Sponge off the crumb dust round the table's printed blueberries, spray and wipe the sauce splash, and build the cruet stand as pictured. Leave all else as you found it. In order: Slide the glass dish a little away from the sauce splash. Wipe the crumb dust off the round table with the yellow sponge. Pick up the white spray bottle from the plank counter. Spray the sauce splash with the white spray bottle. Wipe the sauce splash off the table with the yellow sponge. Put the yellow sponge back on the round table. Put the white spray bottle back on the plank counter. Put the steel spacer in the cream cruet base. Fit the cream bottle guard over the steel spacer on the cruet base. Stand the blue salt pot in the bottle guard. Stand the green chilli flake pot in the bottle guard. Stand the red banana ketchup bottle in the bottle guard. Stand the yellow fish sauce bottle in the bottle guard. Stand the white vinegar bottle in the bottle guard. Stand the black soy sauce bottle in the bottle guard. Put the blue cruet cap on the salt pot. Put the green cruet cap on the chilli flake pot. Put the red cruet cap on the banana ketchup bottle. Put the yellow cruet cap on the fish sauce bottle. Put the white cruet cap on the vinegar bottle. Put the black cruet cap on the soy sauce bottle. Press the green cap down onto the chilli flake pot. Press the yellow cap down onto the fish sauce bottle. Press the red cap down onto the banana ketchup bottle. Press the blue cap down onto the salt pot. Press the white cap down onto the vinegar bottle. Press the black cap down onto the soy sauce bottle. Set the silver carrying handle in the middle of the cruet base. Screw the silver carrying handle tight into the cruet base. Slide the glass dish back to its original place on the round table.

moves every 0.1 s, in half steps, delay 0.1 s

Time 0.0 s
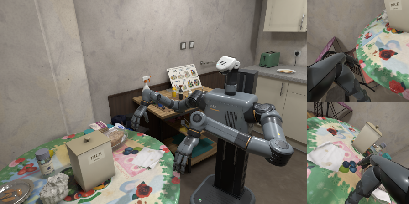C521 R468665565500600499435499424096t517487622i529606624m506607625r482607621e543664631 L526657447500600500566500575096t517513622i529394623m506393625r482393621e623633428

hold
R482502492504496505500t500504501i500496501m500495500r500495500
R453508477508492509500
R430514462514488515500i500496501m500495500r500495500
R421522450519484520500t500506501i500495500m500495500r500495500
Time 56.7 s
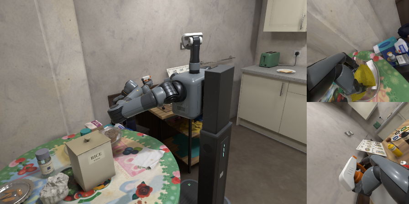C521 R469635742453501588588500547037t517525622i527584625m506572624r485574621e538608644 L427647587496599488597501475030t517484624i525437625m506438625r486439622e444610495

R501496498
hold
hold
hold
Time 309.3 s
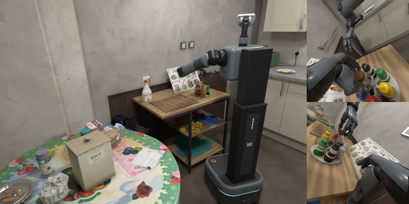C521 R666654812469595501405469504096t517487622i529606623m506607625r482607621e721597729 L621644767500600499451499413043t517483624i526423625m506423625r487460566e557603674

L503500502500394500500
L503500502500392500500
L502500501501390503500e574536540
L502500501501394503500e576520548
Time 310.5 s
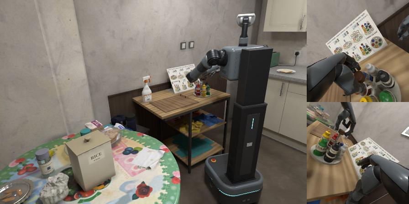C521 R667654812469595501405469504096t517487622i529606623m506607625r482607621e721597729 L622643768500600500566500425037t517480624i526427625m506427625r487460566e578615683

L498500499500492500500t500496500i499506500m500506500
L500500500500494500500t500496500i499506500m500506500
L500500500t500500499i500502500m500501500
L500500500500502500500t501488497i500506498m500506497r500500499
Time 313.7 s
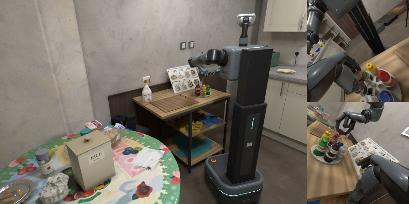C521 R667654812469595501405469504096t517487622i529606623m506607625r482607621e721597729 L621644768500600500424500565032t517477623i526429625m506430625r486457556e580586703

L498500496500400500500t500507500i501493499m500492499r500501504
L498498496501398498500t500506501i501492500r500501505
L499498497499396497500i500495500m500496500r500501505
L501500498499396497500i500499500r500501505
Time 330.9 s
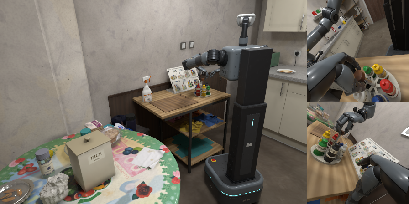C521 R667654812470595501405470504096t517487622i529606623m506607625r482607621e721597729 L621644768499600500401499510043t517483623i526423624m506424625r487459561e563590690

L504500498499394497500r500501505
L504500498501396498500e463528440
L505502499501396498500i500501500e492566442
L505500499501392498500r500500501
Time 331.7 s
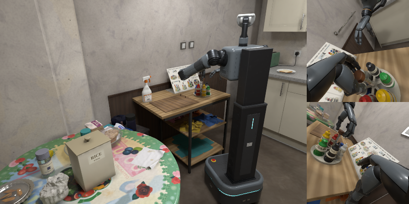C521 R667654812469595501405469504096t517487622i529606623m506607625r482607621e721597729 L622644767501600499489499401044t517483623i526423625m506423625r487460567e563610675

L501500503502390501500e573532542
L502500501500396500500e575516550
L503498499499430502500
hold
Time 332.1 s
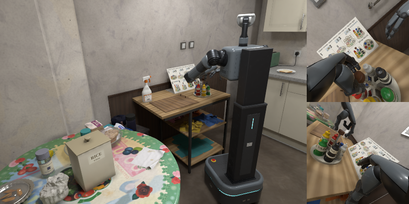C521 R667654812470595501405469505096t517487622i529606623m506607625r482607621e721597729 L622644768501600500560499420044t517483623i526423625m506423625r487460567e576614683

hold
L498500499
Lt500498500i500502500m500503499
L500500500502496501500t500495500i500505500m500506499
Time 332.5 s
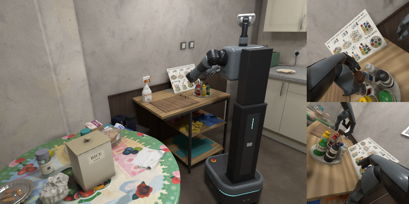C521 R667654812470595501405469504096t517487622i529606623m506607625r482607621e721597729 L622644768500600500564500423044t517483623i526423625m506423625r487460567e577614683

L500500500500492500500
L498500499500492500500t500496500i500505500m500505500
L498500499500492500500t500497500i500505500m500504500
L500500500500494500500t500497500m500504500
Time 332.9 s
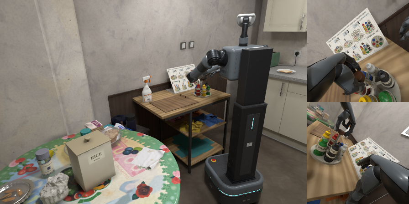C521 R667654812469595501405469504096t517487622i529606623m506607625r482607621e721597729 L622644768500600500569500427032t517479623i526430625m506430624r487460567e578615683

L500500500t500501500i500505500m500505500
L500500500500502500500t500496500i500502500m500502500
L500500500500510500500t501481495i499509498m500508497r500500498
L501502498500546500500t503466489i499515495m500513494r500500497
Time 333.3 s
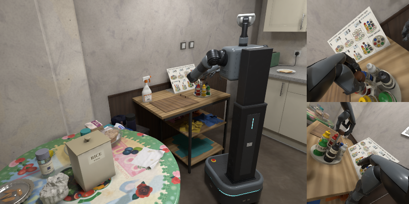C521 R667654812469595501405469504096t517487622i529606623m506607625r482607621e721597729 L622644768500600500568500427030t517479624i525432625m506432625r487460567e578615683

L499502497500584500500t504462486i499518494m500516493e426478464
L498500499500602500500t504466488r500500497
L497500498500608500500t505463485i498519493m500518492r500500497
L497500498500608500500
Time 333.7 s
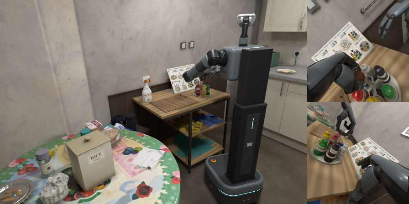C521 R667654812469595501405469504096t517487622i529606623m506607625r482607621e721597729 L622644768500600499515499401026t517476623i525432624m506433624r487460563e563609676

L497500498500608500500r500500497e444440486
L497500498501606498500
L496500500501602498500
L494500499500602500500i498520493r500499497
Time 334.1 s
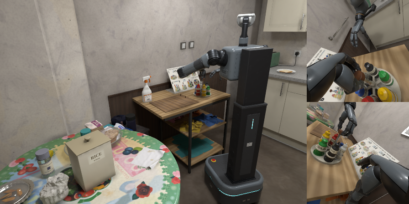C521 R667654812469595501405469505096t517487622i529606623m506607625r482607621e721597729 L622645767500600500433500426026t517475623i525432624m506432624r487460560e554597676

L496500500500600500500
L496500500500602500500
L496500500500608500500
L496500502500608500500t504465486i498521493m500519492r500498499
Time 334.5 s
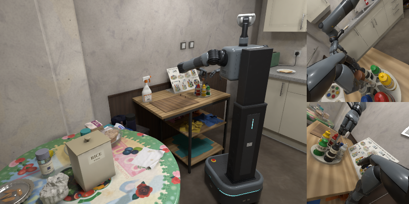C521 R667654812469595501405469505096t517487622i529606623m506607625r482607621e721597729 L621645767500600500402500483026t517474623i526431624m506432624r487459557e561591688

L497500501499608502500
L497500501499608502500
L496500502499608502500
L497500501499578502500
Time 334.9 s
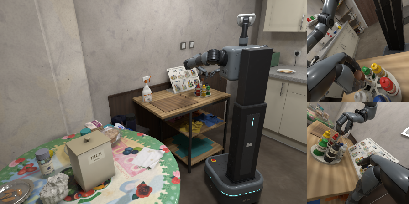C521 R667654812469595501405469505096t517487622i529606623m506607625r482607621e721597729 L621645768500600500425500566026t517474623i525431624m506432624r486457556e581586703

L496500500499534502500
hold
hold
L496498500t504468489i498519494m500517493
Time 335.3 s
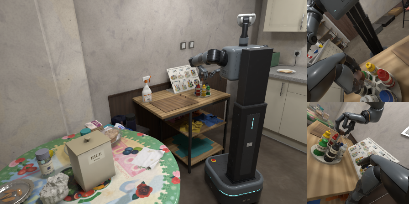C521 R667654812469595501405469504096t517487622i529606623m506607625r482607621e721597729 L621645768500600500436500577026t517474623i525431624m506432624r486457556e585585705

L497498501500496500500t502485496i499509498m500508497
L496498500500494500500t500501500i500499500m500501500
L496498500500486500500m500499500
L496498500499452502500t500501500i500498500m500499500
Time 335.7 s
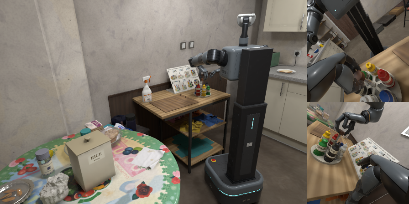C521 R667654812469595501405469504096t517487622i529606623m506607625r482607621e721597729 L621645767500600500434500575029t516476623i526430625m506431625r486457556e584586705

L498498499499416502500t501502500i500498500m500499500e417520452
L497500498500398500500t501504500i500497500m500497500
L497500498501396498500t500507500i501493500m500493499r500502504
L499498497501396498500i501493500m500493499r500503506
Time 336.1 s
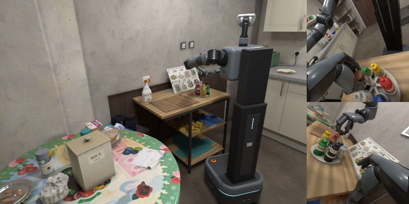C521 R666654812469595501405469504096t517487622i529606623m506607625r482607621e721597729 L620645767499600500403499525036t517479623i526426625m506426625r486457556e566590693

L503498499499396497500r500502507
L504498498499398497500t500501500i500501500m500499500r500501506
L504500498501400498500m500502500r500500504
L504500498501400498500r500500503
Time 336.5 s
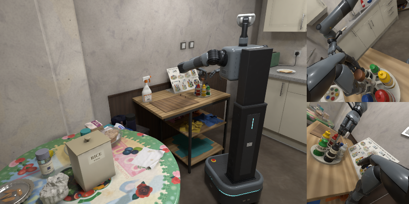C521 R667654812469595501405469504096t517487622i529606623m506607625r482607621e721597729 L620645767498600499417498444045t517483623i526422625m506422624r487460565e555593679

L505498499502404497500
L504498500502434497500
L504498500
hold
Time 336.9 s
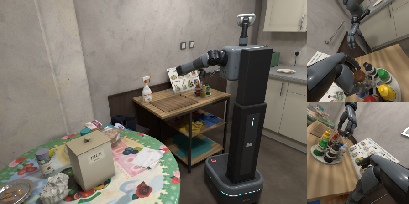C521 R667654812469595501405469504096t517487622i529606623m506607625r482607621e721597729 L621644767500600500451500413044t517483623i526423625m506423624r487460566e554598675

hold
L501500498500496500500t500499501i500502500m500501501
L503500499500492500500t500496501i499506500m500504501
L503500499500490500500t500495500m500505500
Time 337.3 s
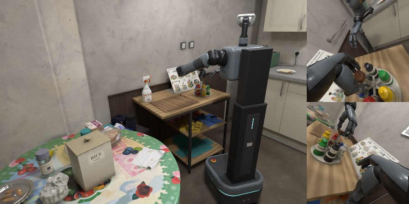C521 R667654812470595501405469504096t517487622i529606623m506607625r482607621e721597729 L621644767500600500454500411041t517482624i526425625m506424625r487460566e554598675

L501502498500492500500t500495500i499506500m500506500
L500502500500496500500t500495500i499506500m500506500
L500500500t500496500i499506500m500505500
L498500499500502500500t500500499i500501500m500506500
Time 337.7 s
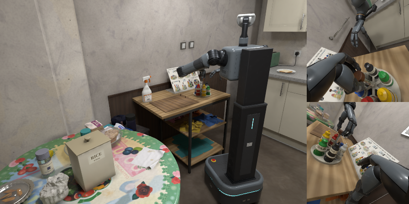C521 R667654812469595501405469505096t517487622i529606623m506607625r482607621e721597729 L622645767500600500457500410031t517478624i526431625m506430625r487460566e555599675

L498500499500512500500t501492498i500505498m500504498
L498500499500542500500t502477493i499512496m500510495r500500498
L497502498499574502500t504464487i498519494m500516493r500500497
L497500498499590502500
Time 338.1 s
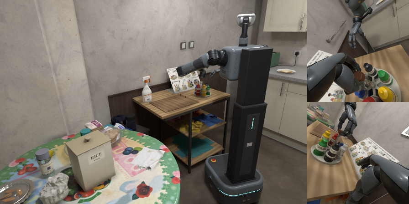C521 R667654812469595501405469505096t517487622i529606623m506607625r482607621e721597729 L622645767500600500439500421027t517476623i525431625m506432624r487460565e553594677

L497500498500592500500t503464486i498521494m500518493r500500497
L497500501500592500500i498521493r500500497
L498500499500594500500
L497500501500596500500t504465486m500518492r500500497
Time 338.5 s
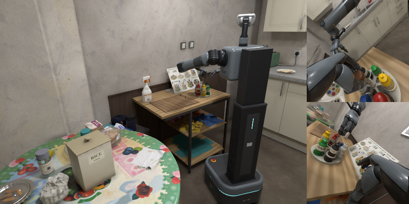C521 R667654812469595501405469505096t517487622i529606623m506607625r482607621e721597729 L621645767499600500401499485026t516475623i525431625m506432624r487460561e559590687

L497500501500594500500
L499500502500592500500
L499500502500592500500r500499498
L499500502502594501500
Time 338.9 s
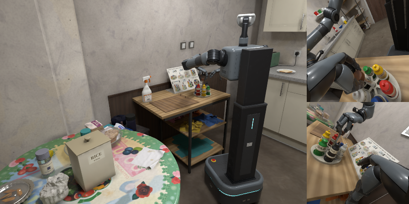C521 R667654812470595501405469505096t517487622i529606623m506607625r482607621e721597729 L621645767500600500410500543026t516475623i525432625m506432624r487459559e575587700

L499500502501588503500
L500500500499554502500r500499498
L498500499499520502500
hold
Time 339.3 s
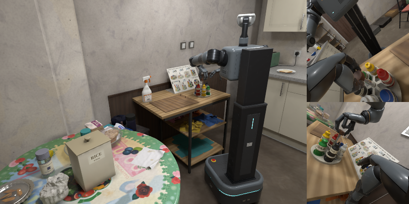C521 R667654812469595501405469505096t517487622i529606623m506607625r482607621e721597729 L621645768500600499442501581026t517475623i525431625m506432624r487458557e588584707

L498500499
Lt503473491i499516496m500514495
L498498499t501490498i500506499m500505499
L498496499500498500500t500501500i500499500m500499500
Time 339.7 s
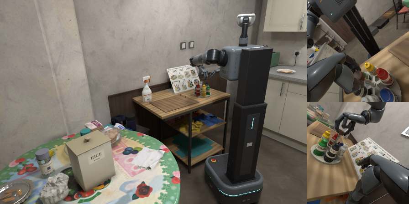C521 R667654812469595501405469504096t517487622i529606623m506607625r482607621e721597729 L621645768500600500442500582027t517475623i525431625m506432624r486458556e588584707

L498498499500496500500t500501500i500499500
L498498499502488501500t500501500i500498500m500498500e482496494
L498498499500458500500t500502500i500498500m500498500
L498498499501424498500t500506500i500495500m500495500r500501502
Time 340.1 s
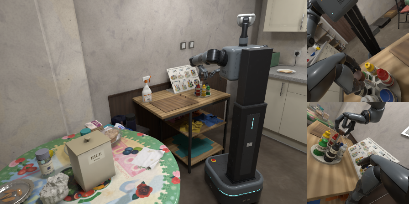C521 R667654812469595501405469504096t517487622i529606623m506607625r482607621e721597729 L621645768499600500436499577032t517477623i526429625m506429625r486458556e583584705

L499500497501408498500t500507500i501493499m500493499r500501505
L498500496501406498500t500505500i500496500m500495500r500500506e408520435
L499498497499406497500t500502500m500498500r500501506
L504498498499404497500r500501505
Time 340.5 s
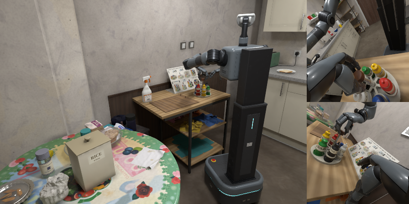C521 R666654812469595501405469504096t517487622i529606623m506607625r482607621e721597729 L620645767499600500402499521044t517483623i526423625m506423625r487458561e565589692

L503500499500404500500r500501504
L503500499500406500500
L503500499501406498500
L503500499501408498500r500500501
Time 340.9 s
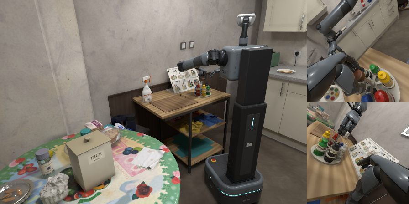C521 R667654812469595501405469504096t517487622i529606623m506607625r482607621e721597729 L621645767499600499417498445044t517484623i526423625m506423625r487460566e554590680

L505500499501408498500
L505500499503412499500
L503498502503444499500
hold
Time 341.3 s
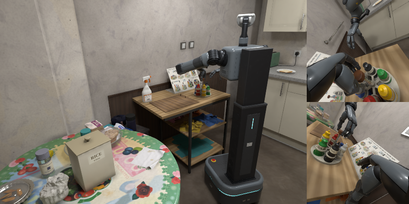C521 R667654812469595501405469504096t517487622i529606623m506607625r482607621e721597729 L622644767500600499460500408044t517484623i526423625m506423625r487460567e553596675

hold
hold
hold
L501500498
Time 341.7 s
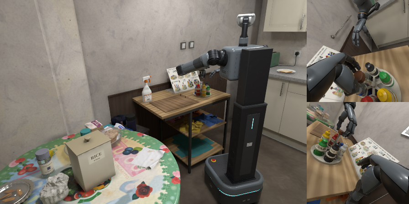C521 R667654812470595501405469504096t517487622i529606623m506607625r482607621e721597729 L621645767500600500461500408044t517484623i526423625m506423625r487460567e553596675

hold
L501502498
L501502498
hold
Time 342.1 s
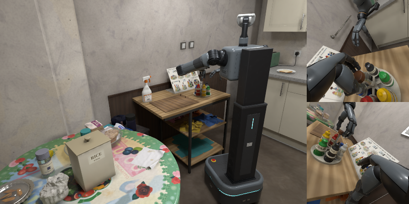C521 R667654812469595501405469504096t517487622i529606623m506607625r482607621e721597729 L622645767500600500461500408044t517484623i526423625m506423625r487460567e553596675

hold
L500498500500496500500t500495500i499506500m500505500
L500496500500492500500
L502498501500492500500t500495500i499507500m500505500
L502502501500492500500t500496500i499507499m500505500
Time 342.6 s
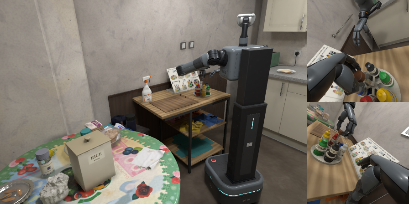C521 R667654812469595501405469504096t517487622i529606623m506607625r482607621e721597729 L622645767500600500466500406033t517479623i526430625m506428625r487460567e554597675

L500504500500494500500t500496500i499507499m500505500
L498504499t500496500i500502500m500505500
L498504499500502500500t501494499i500504499m500503499
L499506497500508500500t502479494i499512497m500509496r500500497
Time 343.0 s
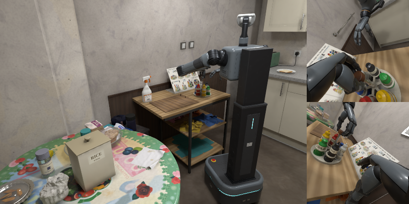C521 R667654812469595501405469505096t517487622i529606623m506607625r482607621e721597729 L622645767500600500467500406030t517478624i525431625m506431625r487460567e554597675

L499506497500518500500t504466488i498519494m500515493
L498506499500526500500t504464486i498520493m500517493r500500497
L498506499500520500500t504464486i498522493m500518493r500500497
Lt503464486r500500497
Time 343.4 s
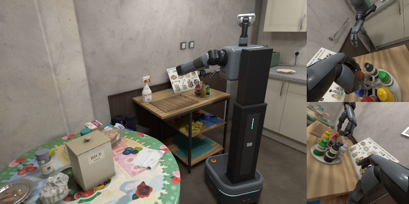C521 R667654812469595501405469504096t517487622i529606623m506607625r482607621e721597729 L622645767500600500454500411026t518475623i525432625m506432624r487460563e553595675

Lr500500497
Lr500500497
L498506499500506500500
L498506499499534502500r500499497
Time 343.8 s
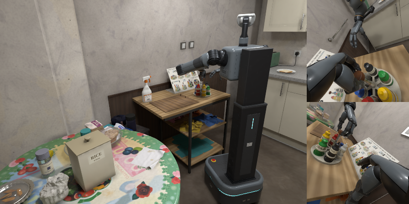C521 R667654812469595501405469504096t517487622i529606623m506607625r482607621e721597729 L622645767500600501453501412026t518475623i525432625m506432624r487460559e553595675

L499506497499566502500
L498508499499582502500
L498506499500578500500r500499499
L499506497498550499500
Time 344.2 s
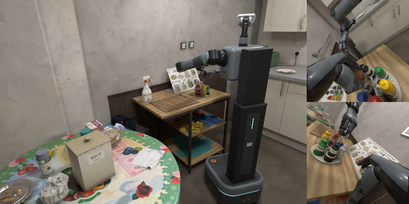C521 R667654812469595501405469504096t517487622i529606623m506607625r482607621e721597729 L621645767500600500413500450026t520475623i525432625m506433624r487458557e553588680

L499506497498520499500
Lt499464485i498522492r500499499
L499506497500504500500
hold
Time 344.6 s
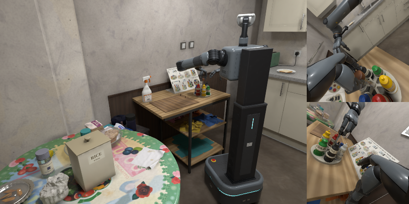C521 R667654812469595501405469504096t517487622i529606623m506607625r482607621e721597729 L621645767500600500412500453026t521475623i525432625m506433624r486457556e554588682

hold
L499506497500528500500t497465485
L499506497500556500500
L499506497500568500500
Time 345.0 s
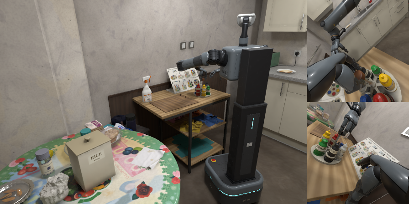C521 R667654812469595501405469504096t517487622i529606623m506607625r482607621e721597729 L621645767500600500404500470026t521474623i525432625m506433624r486457556e556588684

L499504497500564500500
L499504497500544500500
L499504497499518502500t495466486
L499502497499492502500
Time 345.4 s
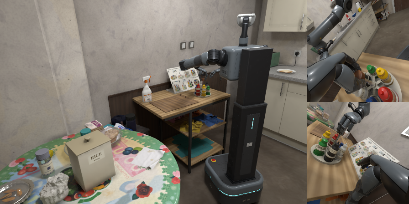C521 R667654812469595501405469505096t517487622i529606623m506607625r482607621e721597729 L621645767500600500400500499025t522474623i525432625m506433624r486457556e561588690

L500500496500476500500
L499498497500482500500t493465485
L499496497
hold
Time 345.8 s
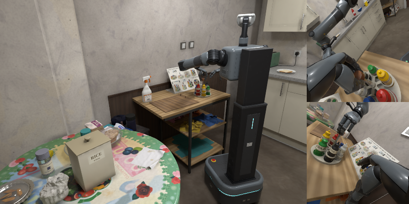C521 R667654812469595501405469504096t517487622i529606623m506607625r482607621e721597729 L621645767500600500401500486026t518474623i525432625m506432624r486457556e559588687

L500496500500502500500
hold
hold
L500496500500502500500t497482495i499511497m500509497
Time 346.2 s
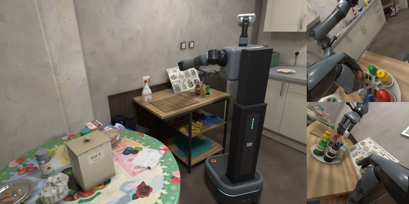C521 R667654812469595501405469504096t517487622i529606623m506607625r482607621e721597729 L621645767500600500401500485026t518474623i525432625m506432624r486457556e559588687

L501498498500500500500t501500500i500501500m500501500
L501498498500496500500t500501500i500499500m500499500
L499498497500494500500t500501500i500498500m500498500
L498496499500490500500t499501500i500498500m500498500
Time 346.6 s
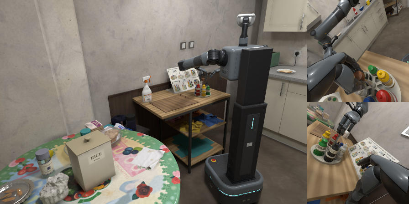C521 R667654812469595501405469505096t517487622i529606623m506607625r482607621e721597729 L621645767500600500402500482031t519477623i526430625m506430625r486457556e558588686

L500490500500488500500t500502500i500498500m500498500
L501464498500486500500t499507500i501492500m500492500r500501504
L500440496500484500500t499512500i501488500m500487500r500503506e480468491
L500440488500478500500t499516500i502484500m500484500r500502507
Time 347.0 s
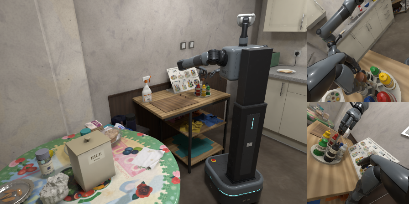C521 R667654812469595501405469504096t517487622i529606623m506607625r482607621e721597729 L621636767500600500405500470049t518486623i527420625m506419625r487459561e555585684

L499456481500472500500t499517500i502483499m500483499r500501506
L497472477498466499500t499518500i502483499m500483499r500500505
L497480477498462499500t500517499i502484499m500482500
L498486476500462500500t500514498i501488499m500487500
